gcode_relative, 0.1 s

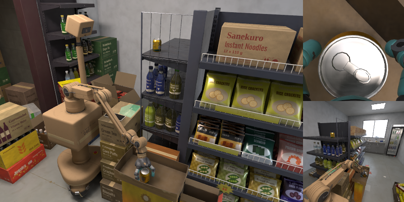R 779 -221 622, 30 -32 -90, -94 -26 -22, 96, tips 0 -59 119, 51 29 119, -50 29 120. Camera 1176 -1101 1677, -34 82 -46, 92 40 3

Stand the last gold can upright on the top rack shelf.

G91 G1 X0.0 Y0.0 Z0.0 A0.0 B0.0 C0.0 S91.2
M100 (thumb) 0.0 4.2 0.0
M100 (index) -3.1 -2.4 0.0
M100 (middle) 3.1 -2.4 0.0
